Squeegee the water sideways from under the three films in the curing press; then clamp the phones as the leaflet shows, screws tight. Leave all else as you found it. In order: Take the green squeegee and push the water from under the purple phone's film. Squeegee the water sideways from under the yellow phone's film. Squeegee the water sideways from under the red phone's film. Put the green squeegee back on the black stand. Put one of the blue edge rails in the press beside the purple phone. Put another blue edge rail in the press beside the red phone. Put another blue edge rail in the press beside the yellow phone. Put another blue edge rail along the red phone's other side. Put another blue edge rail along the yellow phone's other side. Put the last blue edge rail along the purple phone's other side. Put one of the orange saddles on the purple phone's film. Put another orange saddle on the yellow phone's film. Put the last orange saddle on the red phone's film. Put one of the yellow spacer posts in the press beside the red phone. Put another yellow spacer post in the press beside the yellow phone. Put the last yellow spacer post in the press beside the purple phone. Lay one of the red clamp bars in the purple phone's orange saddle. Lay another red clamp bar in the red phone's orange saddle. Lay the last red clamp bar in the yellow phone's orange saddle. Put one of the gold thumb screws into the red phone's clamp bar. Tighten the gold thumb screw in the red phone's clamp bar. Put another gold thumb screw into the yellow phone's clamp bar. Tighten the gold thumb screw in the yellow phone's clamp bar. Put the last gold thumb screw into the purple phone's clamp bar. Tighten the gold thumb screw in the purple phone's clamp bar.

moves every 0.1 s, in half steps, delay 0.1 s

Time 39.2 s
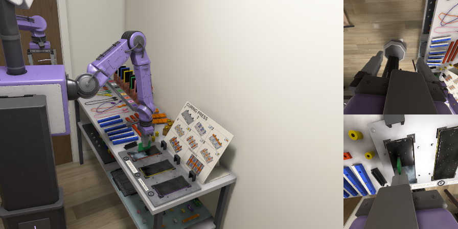C528 R484712557500600501551501414004e466576564 L339633611500600500595500531094e309564534

R528508453e523512487
R532506451e519512489
R532502456e515508490
R525494468e505502496
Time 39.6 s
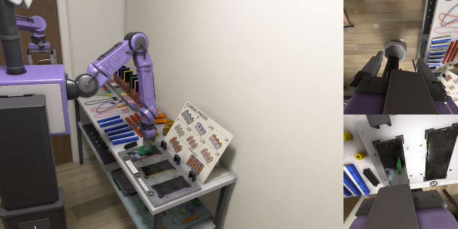C528 R487712550500600501551501414004e469577561 L339633611500600500595500531094e309564534

R511488486e493494503
R492488515e483490511
R476492538e478490515
R475498539e484494512
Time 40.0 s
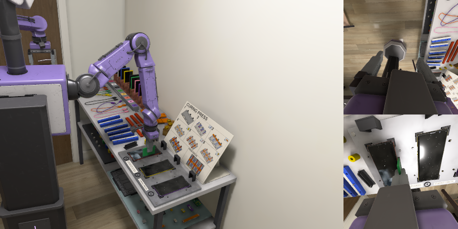C528 R489711548500600500551500414004e468576562 L340633611500600500595500531094e309564534

Re490498507
R493500512
hold
hold
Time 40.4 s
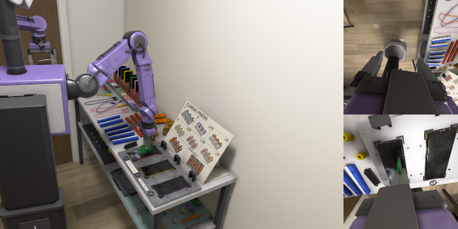C528 R486711553500600500551500414004e466575563 L339633611500600500595500531094e309564534

hold
R492508511
R486516522
R479516535
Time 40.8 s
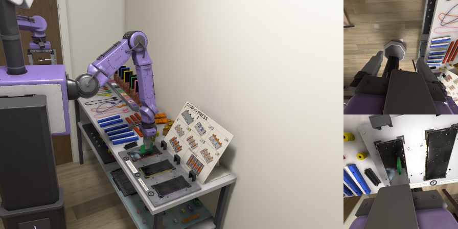C528 R486712553500600500551500414004e467576563 L339633611500600500595500531094e309564534

R477510540
R498504501
hold
hold
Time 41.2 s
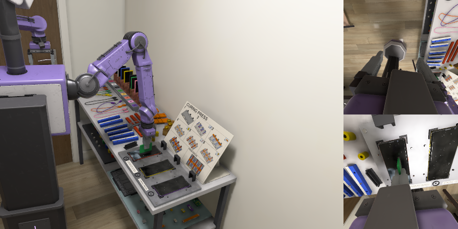C528 R485712554500600500551500414004e467576563 L339633611500600500595500531094e309564534

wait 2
R500504500
R499506503
R490508516
R479508535
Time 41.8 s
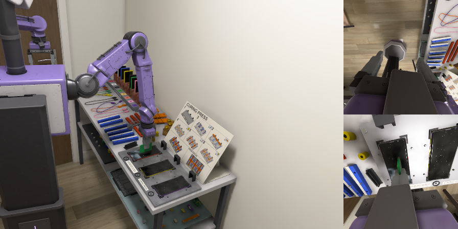C528 R485712555500600500551500414004e467576563 L339633611500600500595500531094e309564534

R473508549
R470506552
R472506552
R470502548
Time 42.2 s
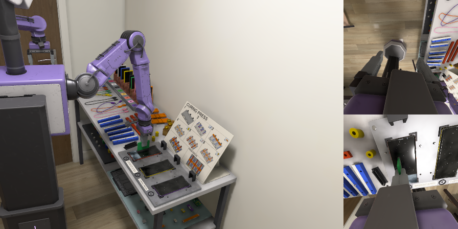C528 R481712562500600499551499414004e463576567 L339633611500600500595500531094e309564534

R461494526e482486504
R453488494e491480491
R459488449e488488499
R474496410e484508521
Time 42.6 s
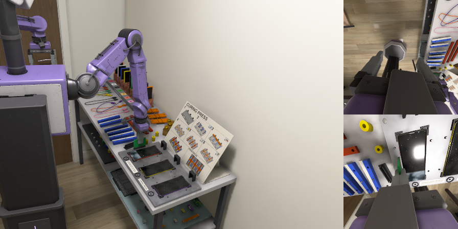C528 R475712564500600500551500414004e461574568 L339633612500600500595500531094e309564534

R492506410e485526534
R502514439
R509514464
R516510468
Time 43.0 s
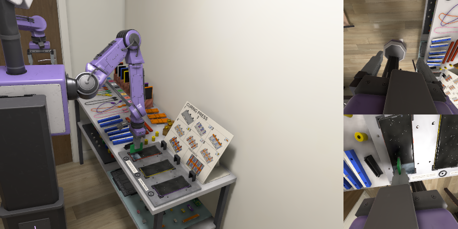C528 R473712552500600500551500414004e459577572 L339633611500600500595500531094e309564534

R522508463
R526506454
R531506454
R531504454
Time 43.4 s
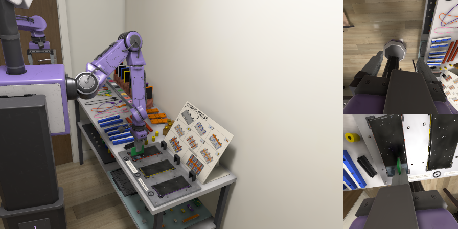C528 R476712545500600501551501414004e461579571 L339633611500600500595500531094e309564534

R526498463
R515490477
R495488509
R470492548
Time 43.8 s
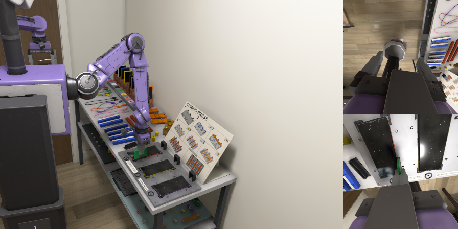C528 R480712541500600500551500414004e462580571 L340633611500600500595500531094e309564534

R461502561
R468512549
R479514535
R482512531
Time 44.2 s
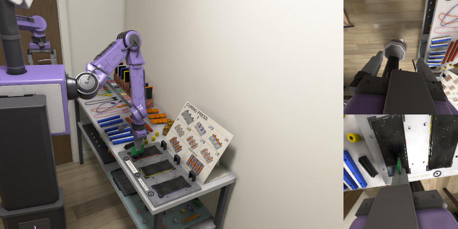C528 R474712549500600500551500414004e459578573 L339633612500600500595500531094e309564534

R478508537e492494502
R473506544
R471506550
R472504552
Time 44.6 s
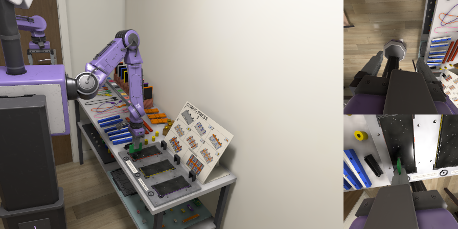C528 R471712555500600499551499414004e456577573 L339633611500600500595500531094e309564534

R478498542
R486490527
R495486512
hold
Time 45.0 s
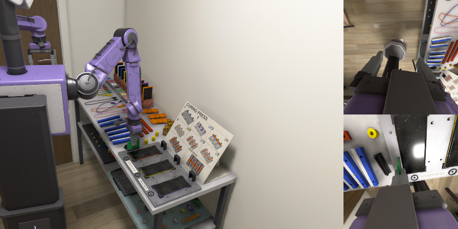C528 R468712560500600500551500414004e455574572 L339633612500600500595500531094e309564534

hold
hold
hold
R499496503
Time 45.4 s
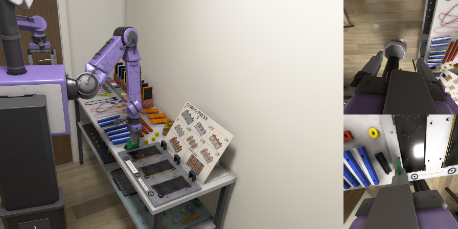C528 R468711560500600500551500414004e455573571 L339633611500600500595500531094e309564534

R497476504
R494456510500498500500e521448434
R486458536500490500500e498452454
R479472561502480499500e452474506
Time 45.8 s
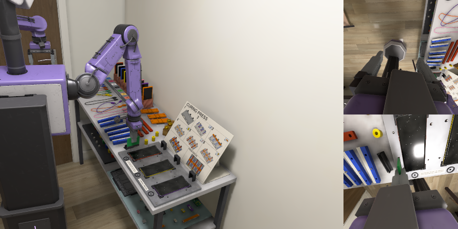C528 R467707561500600500552500414004e456570567 L339633612500600500595500531094e309564534

R475494577499474498500e426502549
R472516571500476500500e448520552
R475524554498484501500e483524533
R485520529e504518513
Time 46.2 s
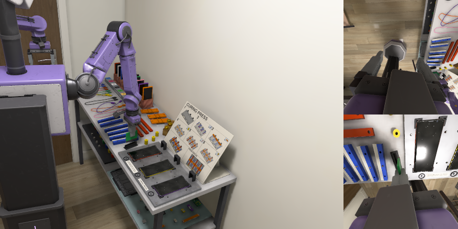C528 R463707573500600499563499422004e448569571 L339633612500600500595500531094e309564534

R495510513e508508503
Re506502499
Re504500498
Re502500499
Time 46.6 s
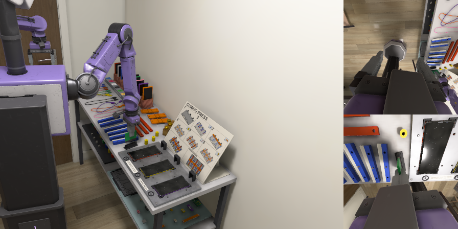C528 R463708574500600500564500423004e449570572 L340633611500600500595500531094e309564534

Re500500500
Re500500500
Re500500500
Re500500500
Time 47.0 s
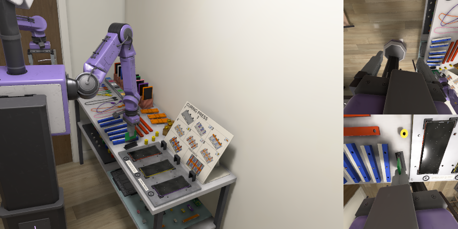C528 R463708575500600500563500423004e449570572 L339633611500600500595500531094e309564534

R500500500
R502512499502496499500
R504526498502494499500
R503534496
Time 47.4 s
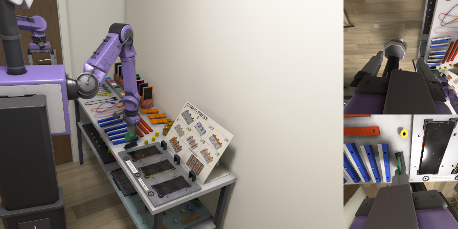C528 R463709575500600500565500424004e454571570 L339633612500600500595500531094e309564534

R503534496500496500500
R501532497
R500530500
R498522501
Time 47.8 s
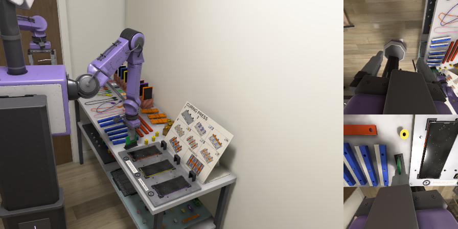C528 R463715574500600500566500425004e464576566 L340633611500600500595500531094e309564534

hold
hold
hold
hold
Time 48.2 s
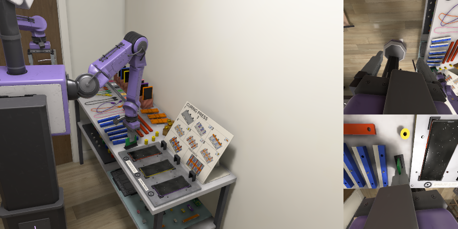C528 R463716574500600500566500425004e467578565 L339633611500600500595500531094e309564534

hold
R497500499500500500518
hold
hold
R500500500
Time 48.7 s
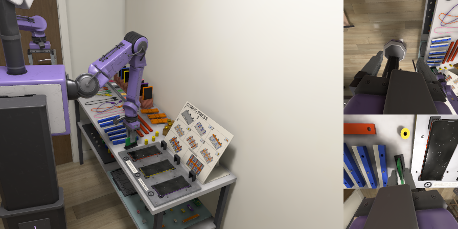C528 R463717574500600500566500425022e467578565 L339633611500600500595500531094e309564534

hold
hold
R500478500
R501452502
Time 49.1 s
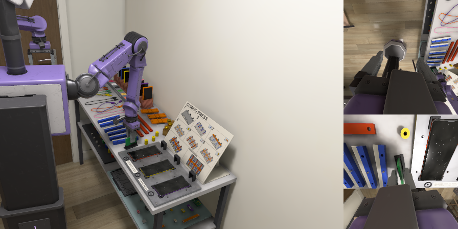C528 R463716574500600500566500425022e466578565 L339633611500600500595500531094e309564534

R495426509
R485412523500500500519
R463422551500502500500
R441442580500506500500
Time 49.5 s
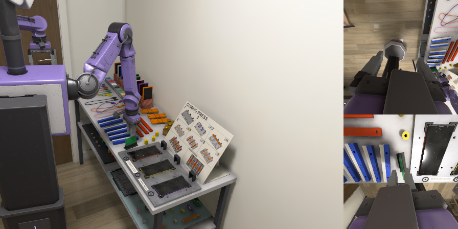C528 R462704578501600501566500425041e440568573 L339633611500600500595500531094e309564534

R426468603498508501500
R418486620498510501500
R414496629498510501500
R410502630500512500500e382548517
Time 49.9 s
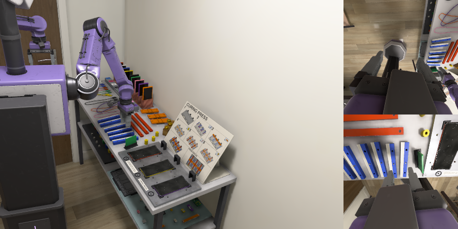C528 R450700595501600500562500422041e415570578 L339633611500600500595500531094e309564534

R412512625501512502500e404554518
R420528615501510502500
R438554588501508502500
R459576562
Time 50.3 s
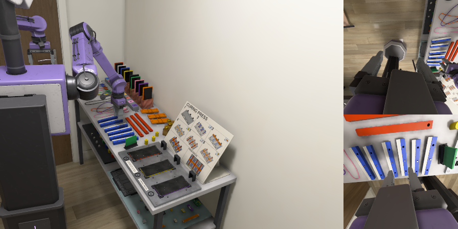C528 R437703614501600499558499418041e401580582 L339633611500600500595500531094e309564534

R479580535
R493572517
R498546505
R500524500
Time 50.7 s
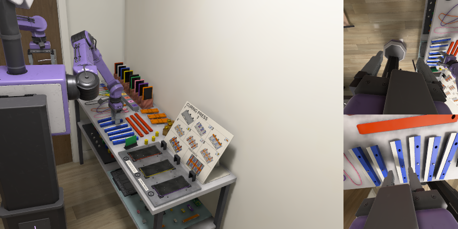C528 R435715618500600499557499418041e403589586 L339633612500600500595500531094e309564534

hold
R502502499
hold
hold
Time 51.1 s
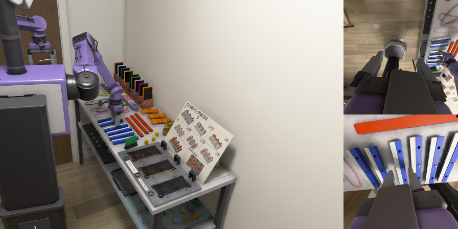C528 R435716618500600500557500418041e403589587 L339633611500600500595500531094e309564534

hold
R501516502
R503534501
R503546501e507538514
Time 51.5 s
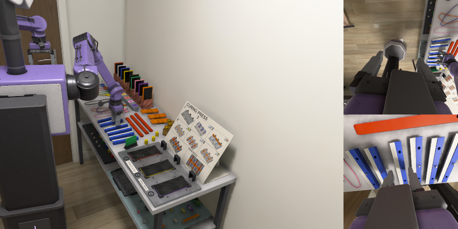C528 R435718618500600500557500418041e404591588 L339633611500600500595500531094e309564534

R501548502
R501534502
R500518500
hold
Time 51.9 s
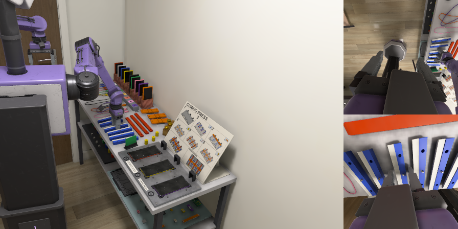C528 R435724618500600500557500418041e405596589 L339633612500600500595500531094e309564534

hold
R500500500
hold
R500500500500500500460
R500500500
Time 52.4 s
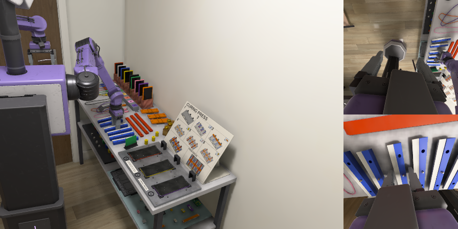C528 R435724618500600500557500418041e405596590 L339633611500600500595500531094e309564534

hold
hold
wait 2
R500476500
R500452500
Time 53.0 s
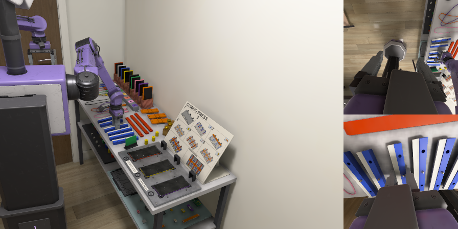C528 R435724618500600500557500418028e405596589 L339633611500600500595500531094e309564534

R500420500
R501400497
R507392488e475422459
R518396473500504500500e481424456
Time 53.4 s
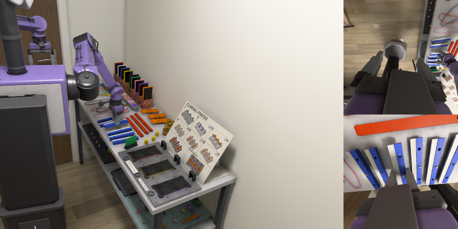C528 R435712618500600501557500418028e402585585 L339633611500600500595500531094e309564534

R534418450500532500500
R552442428498562501500
R567468405498588501500
R579486388498600501500e545468492
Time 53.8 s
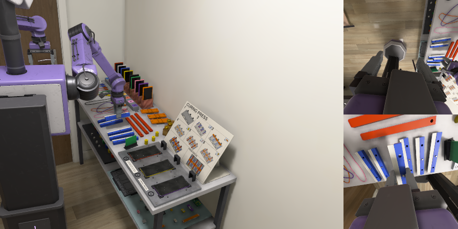C528 R441699611500600501541500409028e403576579 L339633611500600500595500531094e309564534

R587496378500604500500e561474497
R591498371499606498500e571478499
R592500369499606498500e584482499
R592500369497606499500e592486497
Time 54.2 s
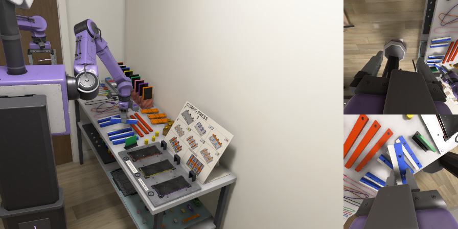C528 R454698592500600501485501401028e414571579 L339633611500600500595500531094e309564534

R592500369498606501500e598492497
R592500369500604500500e602498495
R592500369499604498500
R592500369499604498500
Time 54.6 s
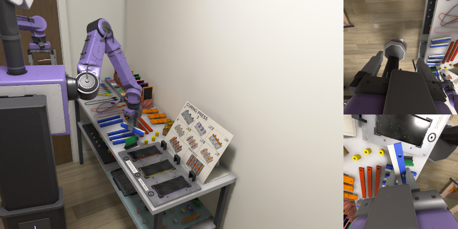C528 R469698571500600500433500425028e430570578 L339633611500600500595500531094e309564534

R590500370497606499500
R592500369497606499500e607524482
R592500369499606498500e605530478
R592500369499606498500e603536474
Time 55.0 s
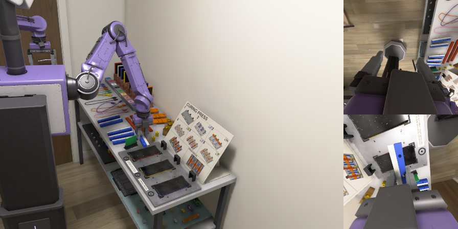C528 R483699551500600500403499474028e448573575 L339633611500600500595500531094e309564534

R592500369499604498500e602540468
R592498369500604500500e600546463
R592498369500604500500
R589500372499606498500
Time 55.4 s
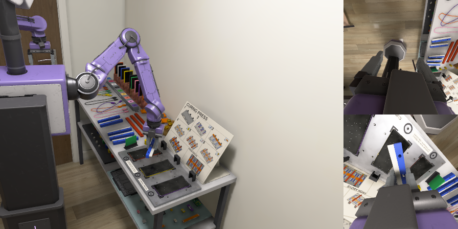C528 R497699530499600500405499531028e464580569 L339633611500600500595500531094e309564534

R581508383497606499500
R571520399497600499500
R556542419499572498500
R544564439499542498500
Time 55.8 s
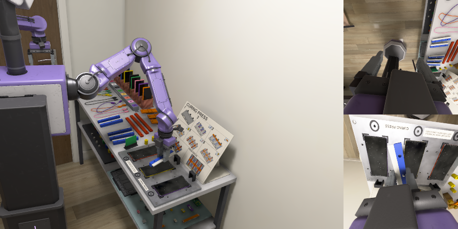C528 R510700512499600500436500577028e477589561 L339633611500600500595500531094e309564534

R526574463
R514570482
R505548496
R500526500
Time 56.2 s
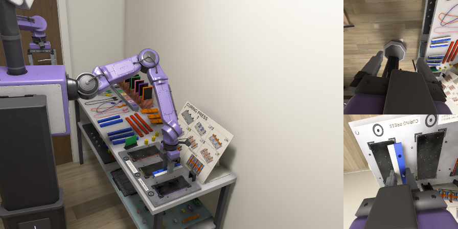C528 R514711506499600500446500584028e483597556 L340633611500600500595500531094e309564534

hold
hold
hold
hold
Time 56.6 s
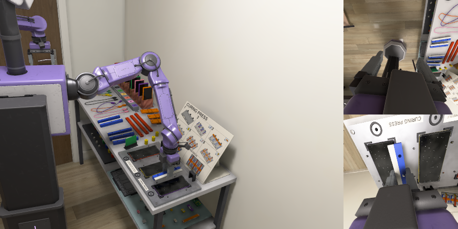C528 R514713506500600500446500584028e484597555 L339633611500600500595500531094e309564534

R498516501501502502500
R496532502501504502500
R496540502500506500500
R498536501500504500500
